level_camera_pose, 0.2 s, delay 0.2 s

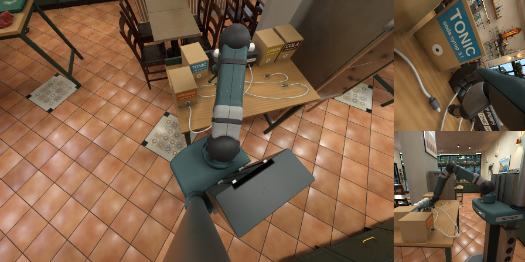R 159 757 777, 33 92 20, -32 -9 94, 32, tips 15 23 124, 24 70 126, 6 71 126. Base. Camera 1644, 0 92 39, 100 0 0
R540689444533592520468491594032t500500500i500500500m500500500 B500500500

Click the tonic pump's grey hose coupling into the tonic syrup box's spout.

R540690444533592520468491594033m501500500
